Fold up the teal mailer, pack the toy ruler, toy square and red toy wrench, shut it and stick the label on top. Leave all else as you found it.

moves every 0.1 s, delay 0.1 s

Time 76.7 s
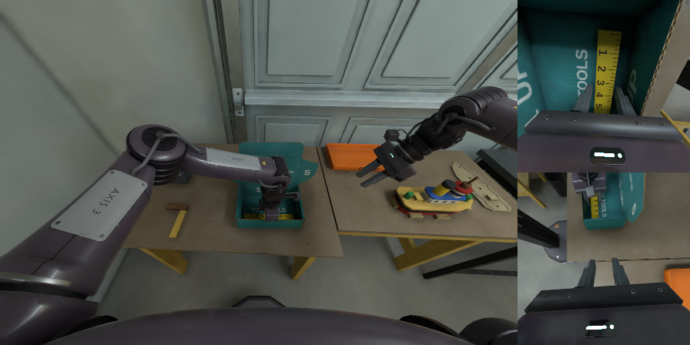C549 R582613336450587500499500600030e624540261 L510665329499600500500500400042e451557306 E500549

hold
hold
hold
L498499499
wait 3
L499472499
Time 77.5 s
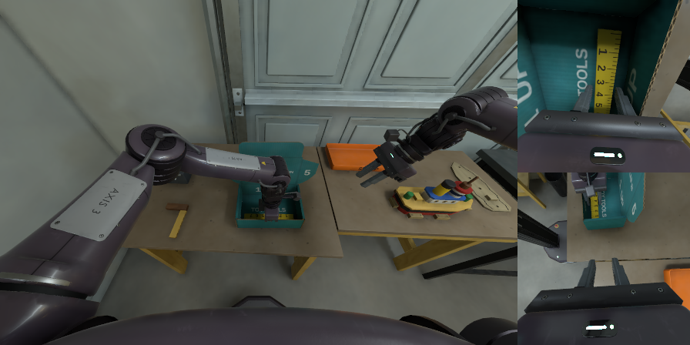C549 R582613336450587500499500600030e624540261 L510665329499600500500500400042e451557306 E500549

L499445499
L497434497
L491439493500497499504
L471458495501490499500
L448478497501483498500
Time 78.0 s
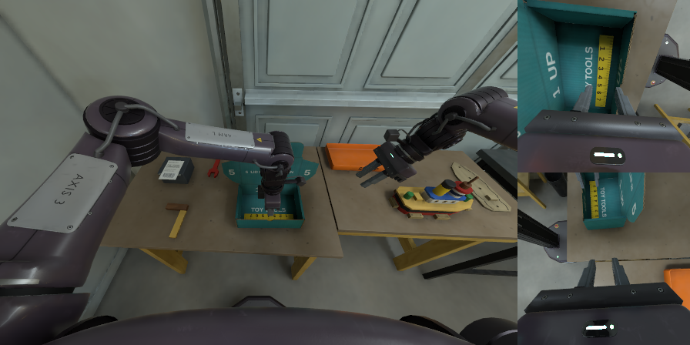C549 R582613336450587500499500600030e624540261 L509640328500600501501501400042e443543306 E500549

L437492499501479498500
L434498500502478498500
L435500499502478498500
L436499499502478498500
L437499500502478498500e449502469
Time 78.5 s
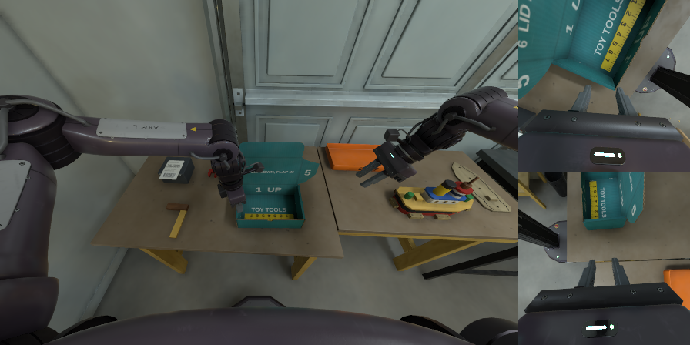C549 R582613336450587500499500600030e625540261 L478635327503600505538503408046e411541298 E500549

L437499502502477498500e454503466
L439500513502475497500e463504468
L445500526502474497500
L459499542503474497500
L474500554503475498500
